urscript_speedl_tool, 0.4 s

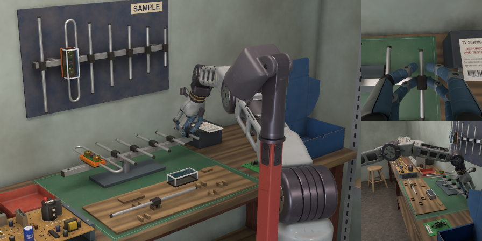R 16 698 2045, -28 90 34, 78 0 62, 14, tips 18 -15 146, 18 15 146, -18 15 146, -18 -16 146. Base. Camera 806, 0 31 95, 100 0 0

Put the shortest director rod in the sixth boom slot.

speedl(in_tool([0.000, 0.000, 0.000, 0.00, 0.00, 0.00]), a=5)
rq_move(182)
set_thumb([0.000, -0.028, -0.001])
set_index([0.000, 0.026, 0.000])
set_middle([0.000, 0.038, 0.004])
set_ring([0.000, -0.039, 0.004])
set_base([0.000, 0.000, 0.000])
